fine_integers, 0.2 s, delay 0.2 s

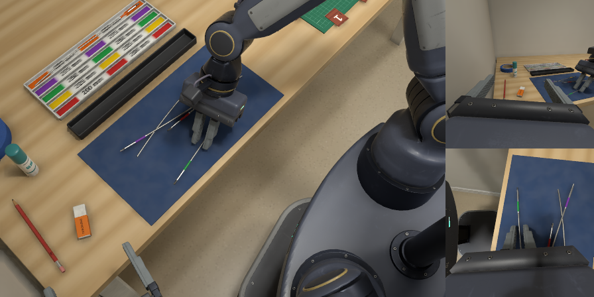R 416 22 818, -2 47 -88, 100 4 0, 14. L 398 336 942, 90 -43 -7, -43 -90 -7, 110. Camera 178 339 1612, 22 -37 -90, -85 -52 0
41552,2213,81830,-19084,-19779,-4779,1443,39830,33623,94155,20617,-5413,19519,11000

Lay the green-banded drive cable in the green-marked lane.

41496,2179,81764,-19080,-19788,-4760,14,39827,33611,94156,20614,-5422,19529,11000
